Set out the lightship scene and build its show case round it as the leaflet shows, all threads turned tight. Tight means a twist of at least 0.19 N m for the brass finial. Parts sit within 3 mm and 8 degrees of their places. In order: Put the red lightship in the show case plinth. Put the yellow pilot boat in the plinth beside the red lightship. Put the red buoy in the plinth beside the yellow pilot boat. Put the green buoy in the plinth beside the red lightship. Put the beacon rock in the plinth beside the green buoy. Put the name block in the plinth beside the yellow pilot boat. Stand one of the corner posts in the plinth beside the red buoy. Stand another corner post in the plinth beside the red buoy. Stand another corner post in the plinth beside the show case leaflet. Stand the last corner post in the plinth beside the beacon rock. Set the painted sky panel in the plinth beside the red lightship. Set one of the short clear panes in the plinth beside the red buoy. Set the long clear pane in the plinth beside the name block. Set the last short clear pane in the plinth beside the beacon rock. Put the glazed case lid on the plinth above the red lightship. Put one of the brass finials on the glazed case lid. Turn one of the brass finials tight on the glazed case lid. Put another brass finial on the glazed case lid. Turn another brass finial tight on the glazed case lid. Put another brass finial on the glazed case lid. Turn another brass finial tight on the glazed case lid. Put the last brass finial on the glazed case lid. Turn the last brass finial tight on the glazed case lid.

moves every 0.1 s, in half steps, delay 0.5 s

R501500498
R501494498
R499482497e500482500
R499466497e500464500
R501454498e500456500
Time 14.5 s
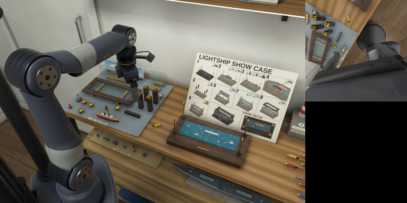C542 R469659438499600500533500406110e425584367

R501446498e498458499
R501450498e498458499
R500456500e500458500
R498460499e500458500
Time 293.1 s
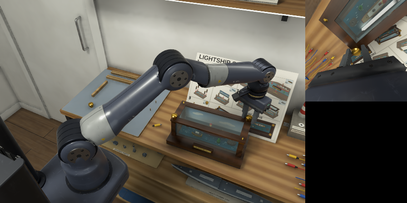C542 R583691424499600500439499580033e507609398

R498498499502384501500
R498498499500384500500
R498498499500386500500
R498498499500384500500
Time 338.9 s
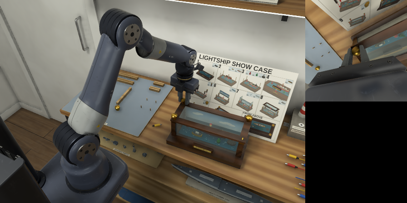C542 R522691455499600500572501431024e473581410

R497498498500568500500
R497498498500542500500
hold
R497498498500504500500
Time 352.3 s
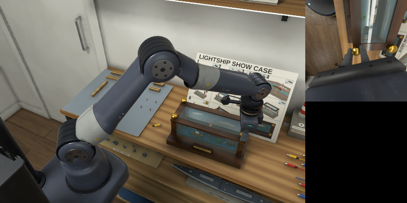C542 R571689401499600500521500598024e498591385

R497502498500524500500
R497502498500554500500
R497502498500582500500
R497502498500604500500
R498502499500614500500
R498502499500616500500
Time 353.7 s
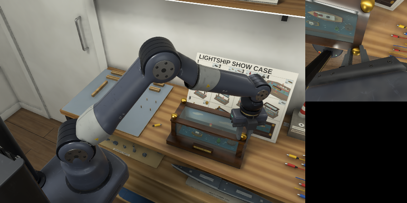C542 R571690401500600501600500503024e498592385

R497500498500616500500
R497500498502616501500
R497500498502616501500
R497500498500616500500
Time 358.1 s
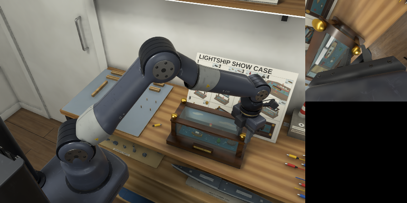C542 R571690401500600500556500417033e498592385

R498498499500386500500
R497498501500384500500
R499498502500386500500
R500498500500390500500
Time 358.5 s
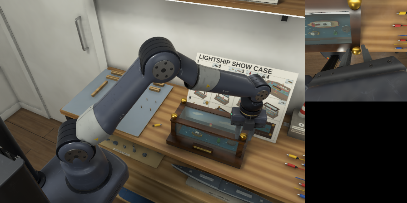C542 R571690400500600500600501490033e498592385

R498500499500412500500
R498500499500440500467
R498498499500468500500
hold
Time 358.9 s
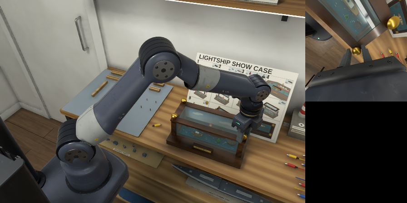C542 R571690401499600500571500570033e498592385

R497498498
R497498498500506500500
R497498498500526500500
R497498498500552500500
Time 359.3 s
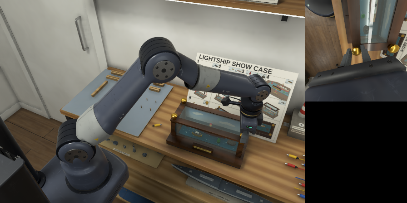C542 R571690401499600500521500598026e498592385

R497498498500582500500
R497498498500604500500
R497498498500614500500
R497498498500618500500
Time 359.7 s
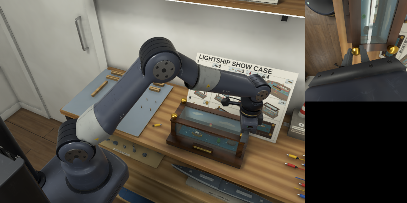C542 R571690401499600500523500597024e498592385

R497498498500616500500
R497498498500616500500
R497498498500616500500
R497498498500618500500
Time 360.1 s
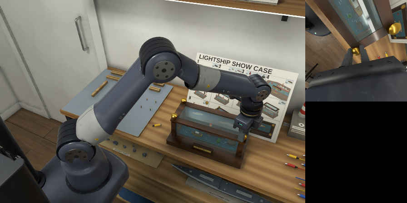C542 R571690401499600500577500564024e498592385

R497498498500618500500
R497498498500616500500
R497498498500616500500
R497498498500618500500
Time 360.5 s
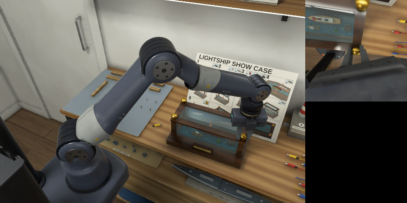C542 R571690401499600501599501483024e498592385

R497498498500616500500
R497498498499616502500
R497498498499618502500
R497498498500616500500
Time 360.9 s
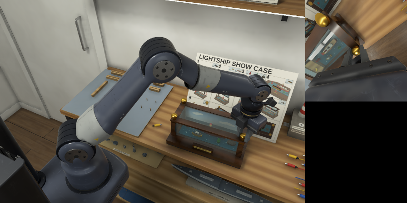C542 R571690401500600501559501419024e498592385

R497498498500614500500
R497498498500616500500
R497498498500616500500
R497498498500614500500
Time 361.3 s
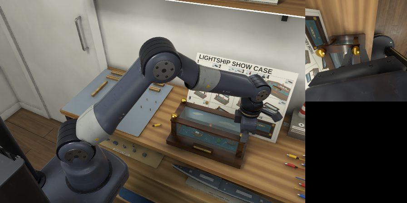C542 R571690401499600501476501403024e498592385

R497500498500616500500
R497500498499616502500
R497500498499614502500
R497500498500612500500
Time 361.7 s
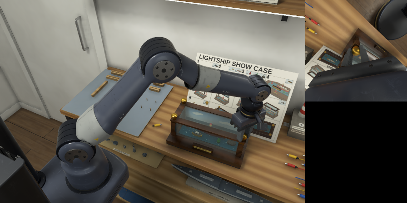C542 R571690401500600501406500466024e498592385

R497500498500590500500
R497500498500562500500
R497500498500532500500
hold
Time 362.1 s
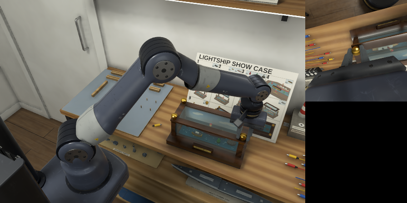C542 R571690401499600501414499550024e498592385

hold
R497500498500500500510
R497500498500500500509
R498498499
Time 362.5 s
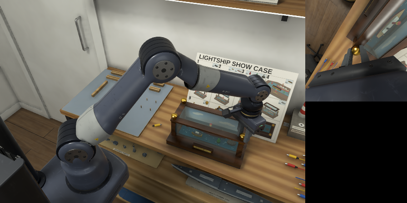C542 R571690401500600501454499589024e498592385

hold
R498498499500494500500
R498498499500474500500
R498498499500448500500
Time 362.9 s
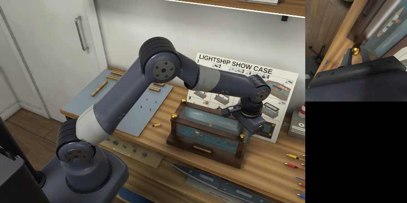C542 R571691400500600501458499591032e498592385

R499498502500420500500
R499500502500398500500
R498500499500388500500
R498498499500384500500
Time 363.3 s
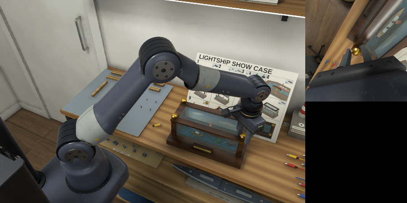C542 R571690400500600501457499590033e498592385

R498498499500384500500
R498498499500386500500
R498500499500384500500
R498500499500384500500
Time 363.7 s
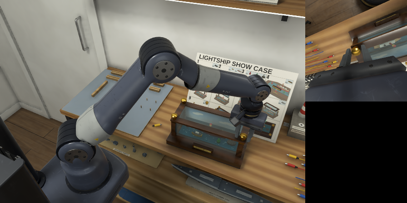C542 R571690401499600501410499543033e498592385

R498498499500386500500
R497498501500386500500
R497498501500386500500
R498498499500386500500
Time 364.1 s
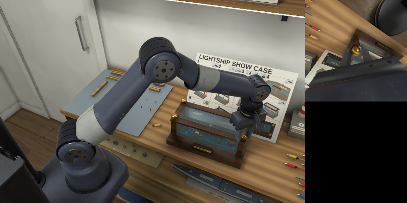C542 R571690400499600500409500458033e498592385

R498498499500386500500
R498500499500384500500
R498500499500384500500
R498498499500386500500
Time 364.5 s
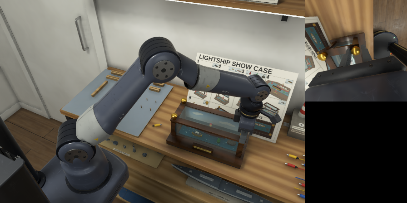C542 R571690401500600500474500404033e498592385

R500498500500386500500
R500498500500386500500
R497500501500386500500
R497498501500384500500
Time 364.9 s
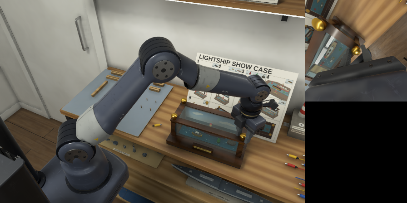C542 R571691400500600501557501418033e498592385

R498498499500384500500
R498498499500386500500
R498500499500386500500
R498498499500390500500
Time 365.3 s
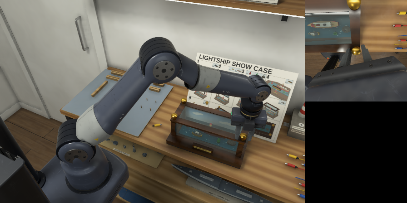C542 R571690400499600501600501490033e498592385

R498498499500412500500
R498498499501438498467
R497500501501468498500
hold
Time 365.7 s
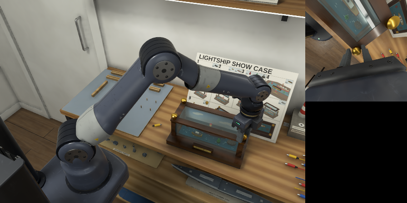C542 R571690400499600501571500570033e498592385

R497498498
R497498498500504500500
R497498498500526500500
R497498498500552500500
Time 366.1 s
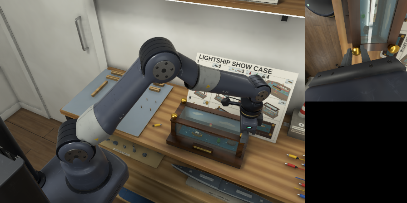C542 R571690401500600501520499598025e498592385

R497498498500582500500
R497498498500606500500
R497498498500616500500
R497500498500616500500
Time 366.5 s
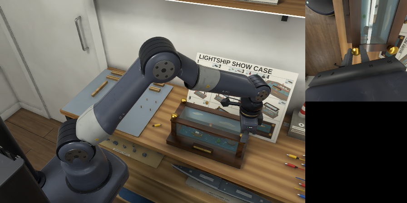C542 R571690401500600501522499598024e498592385

R497500498500616500500
R497500498500616500500
R497500498500616500500
R497500498500618500500
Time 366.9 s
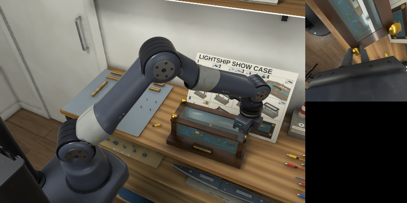C542 R571690401500600501577500564024e498592385

R497500498500618500500
R497500498500618500500
R497500498500616500500
R497500498500616500500
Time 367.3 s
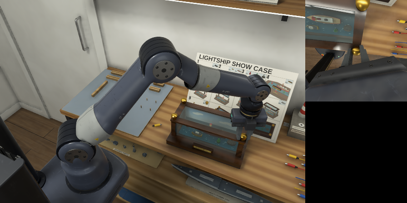C542 R571690401500600500599500483024e498592385

R497500498500618500500
R497500498500618500500
R497500498500618500500
R497500498500618500500
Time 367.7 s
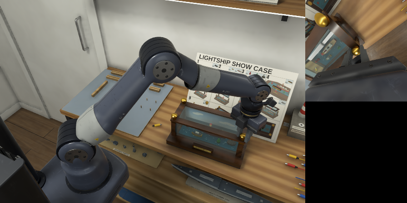C542 R571691401500600500550500413024e498592385

R497500498500616500500
R497500498500616500500
R497500498500618500500
R497500498500618500500
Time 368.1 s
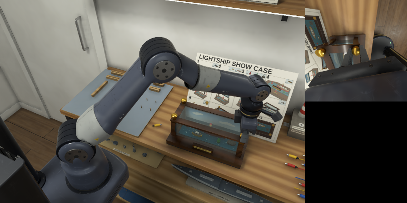C542 R571691401500600500477500403024e498592385

R497500498500616500500
R497500498500616500500
R497500498500618500500
R497500498500612500500
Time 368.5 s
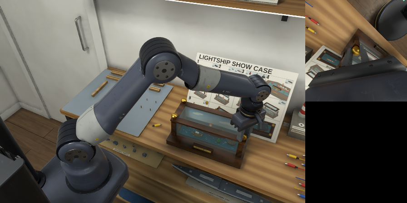C542 R571691401499600500406499465024e498592385

R497500498500590500500
R497500498500564500500
R497500498500534500500
hold
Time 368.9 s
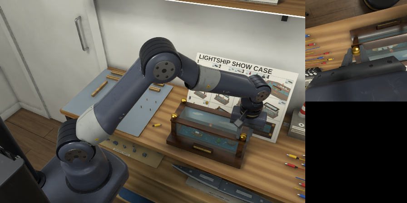C542 R571691401499600501413499550024e498592385

hold
R497500498500502500510
R497500498500502500509
hold
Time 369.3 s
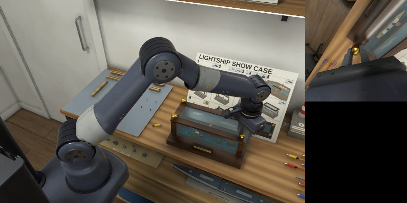C542 R571691401499600501455499589024e498592385

hold
R500498500500496500500
R500498500500476500500
R498498499500450500500
